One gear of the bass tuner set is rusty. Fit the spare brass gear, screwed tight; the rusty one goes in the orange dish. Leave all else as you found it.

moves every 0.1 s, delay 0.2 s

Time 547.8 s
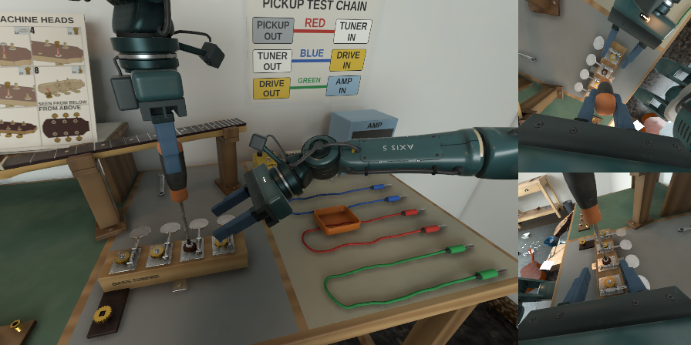C529 R481568326416550481477500597054e596527309 L469537323500600500562500422029e431478259

L500503500500491500500
hold
hold
L500499500
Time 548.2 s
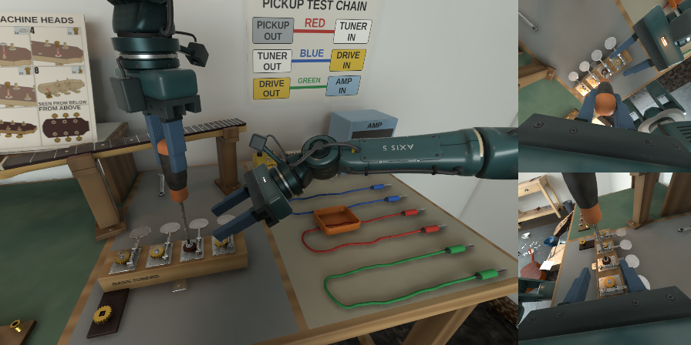C529 R481568326416550481477500597054e596527309 L469537323500600500578500437029e433477258

L500495500500502500500
L500492500500514500500
L500492500500528500500
L500495501500543500500
L500497501500552500500
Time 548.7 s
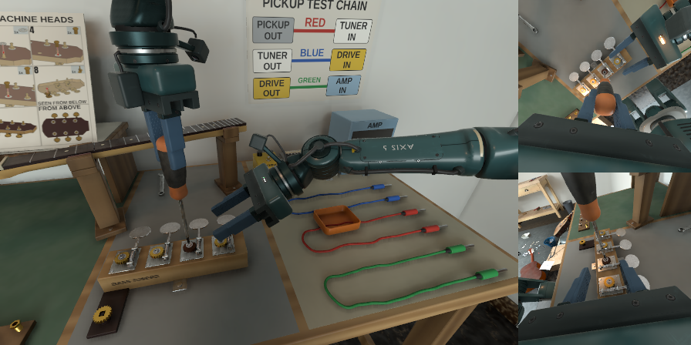C529 R481568326416550481477500597054e596527309 L469535322500600500569500427029e431478258

L500498501500557500500
L499499500500557500500
L500500500500559500500e487511510
L500501501500556500500
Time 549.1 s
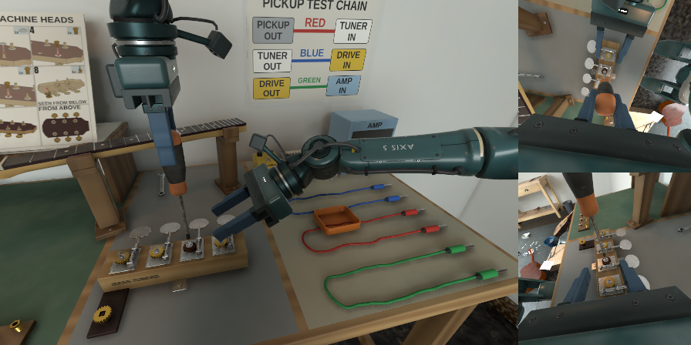C529 R481568326416550481477500597054e596527309 L469533323499600500502500400029e425483263

L500500500500540500500
L500500500500524500500
L500500500500511500500
hold
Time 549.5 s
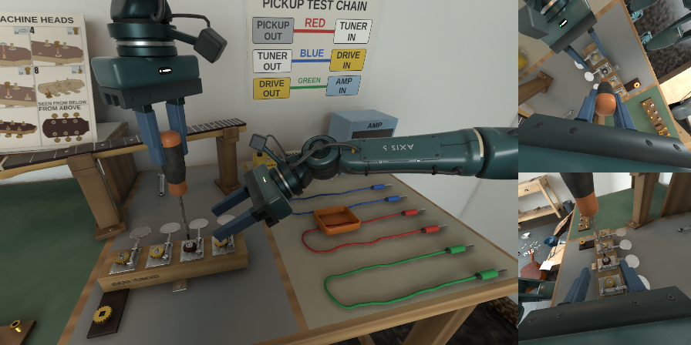C529 R481568326416550481477500597054e596527309 L469534323500600500439500421029e421486266

L500499500
hold
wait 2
L500503500
L501506500
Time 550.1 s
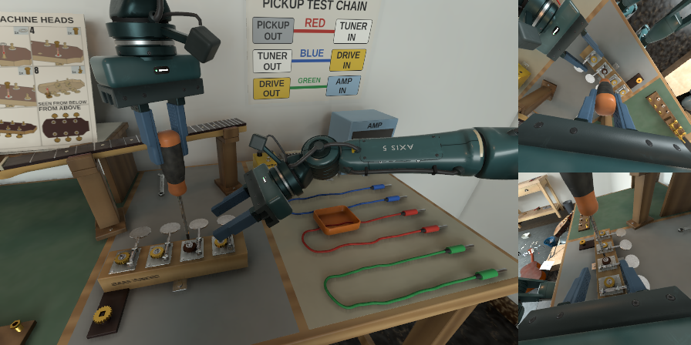C529 R481568326416550481477500597054e596527309 L469534323500600500435500424029e421486266

L500507500
L500506500
L500505500
L500505500500498500500
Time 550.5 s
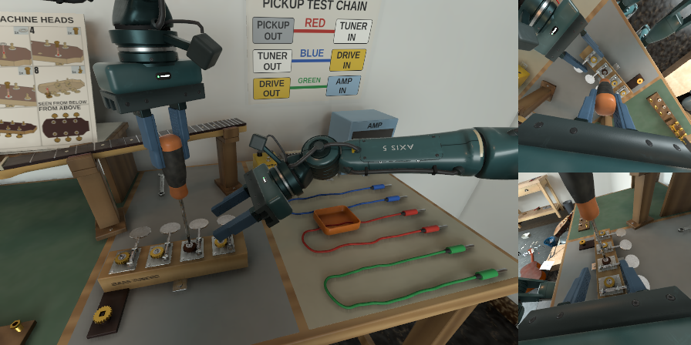C529 R481568326416550481477500597054e596527309 L469536323499600500435500424029e420487266

L501503500500486500500
L501502500500472500500
L500502500500457499500e510489491
L500502500500446499500
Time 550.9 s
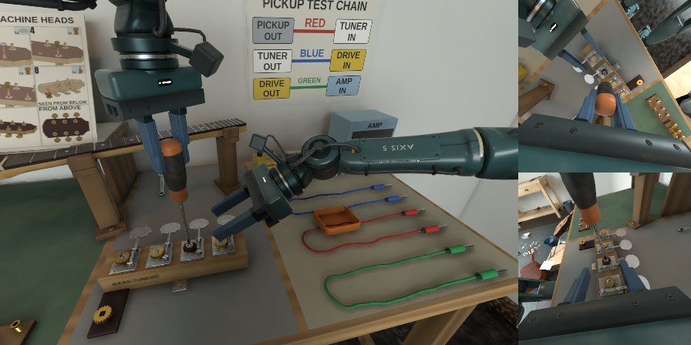C529 R481568326416550481477500597054e596527309 L469537323499600500445500416029e421486266

L501502499500441500500
L501502499500442500500
L501502500500449500500
L500502500500460500500
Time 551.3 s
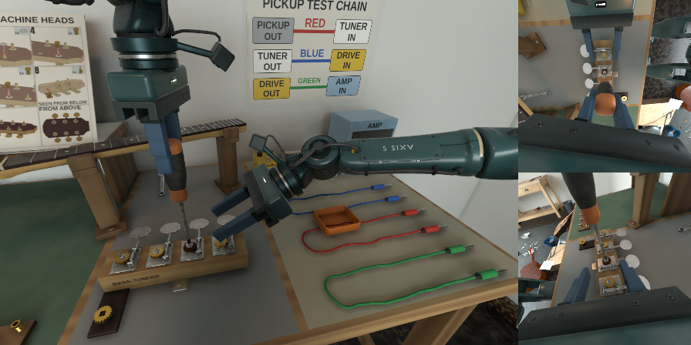C529 R481568326416550481477500597054e596527309 L469537323499600500517500401029e427481261

L500502500500477500500
hold
L500502500
hold
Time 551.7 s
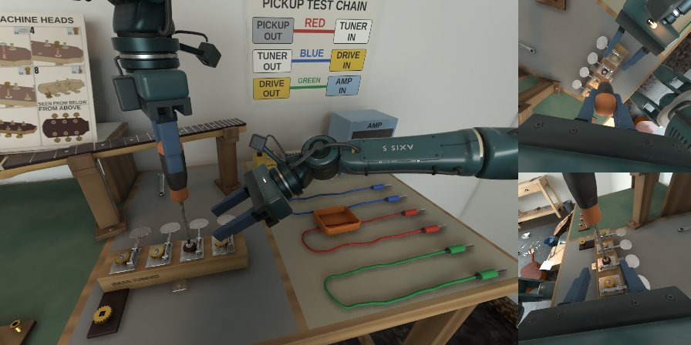C529 R481568326416550481477500597054e596527309 L469537323499600500560500420029e430479259

L500501500
L500496500
L498488499
L488478494
L474474488
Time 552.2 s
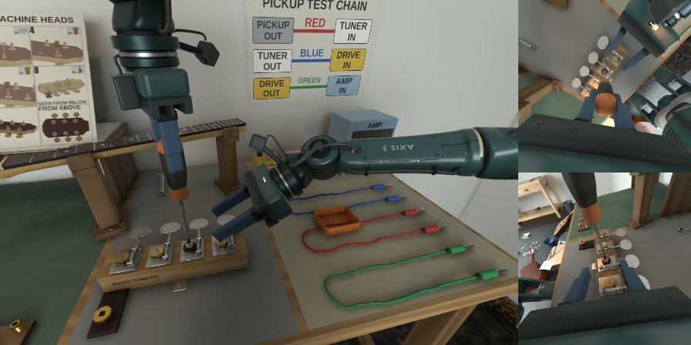C529 R481568326416550481477500597054e596527309 L469535322499600500560500420029e430478259

L453480479500499498500e458499475
R499500500500500499466 L437490472500499496500e435510470
R497502499501500493500 L427498467501500494500e422523465
R494503498503500485500 L425500467502500493500e424534463
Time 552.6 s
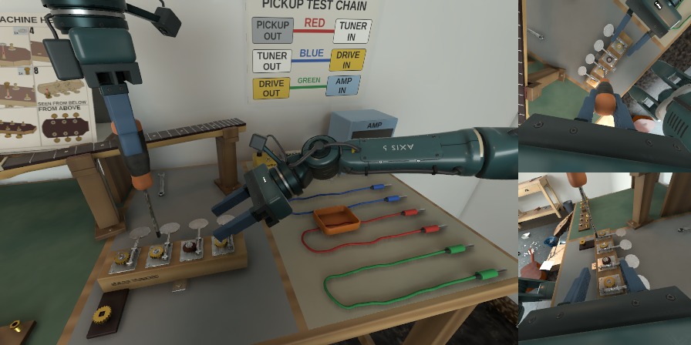C529 R481568326416551481477500597051e596527309 L451527314503600500560499420029e414479249

R490503497506500476500 L424501466502500493500e431543461
R486504497507500469500 L422502466501500492500e441548460
R481506497508500465500 L426503467501499492500e453549464
R479506497509500464500 L432503470501499493500
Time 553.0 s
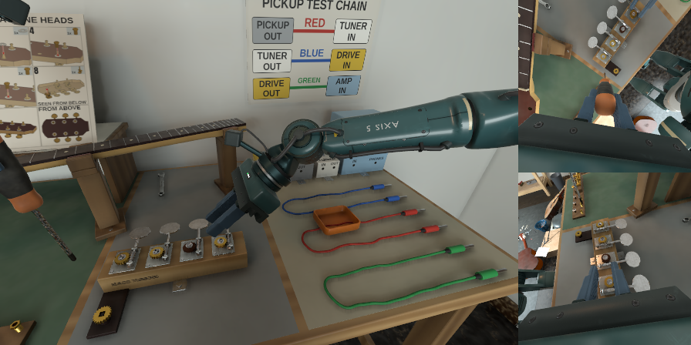C529 R477569325435575485477500597020e582509310 L420528300514599503559494420029e385495233

R481506496509500464500 L448503478501500495500
R486506497508500465500 L465502485500500496500
R491505498506500472500 L484500493500500498500
R496503499505500480500e453496485 L495500498
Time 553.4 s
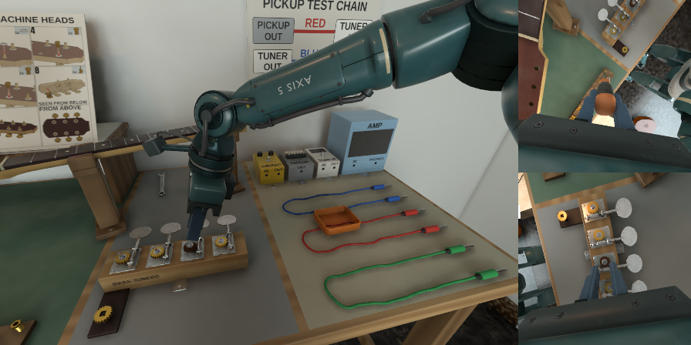C529 R470572324481598496478500597020e548493304 L399529290523597505559490420029e375510222

R499501499503500489500
hold
R500501500
hold
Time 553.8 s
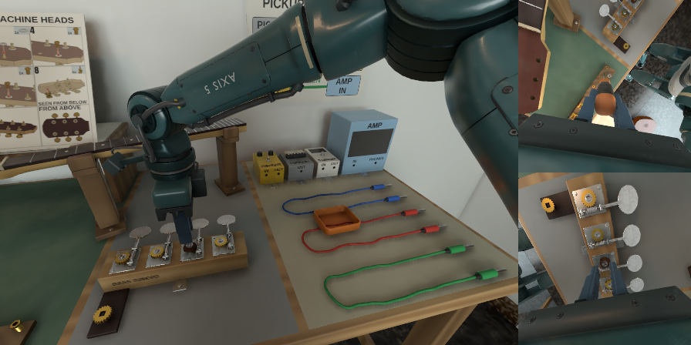C529 R469573323500600500478500597020e535492299 L397529290523597505559490420029e374511222

R499501500
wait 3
R500504500
R500509500
R500513500
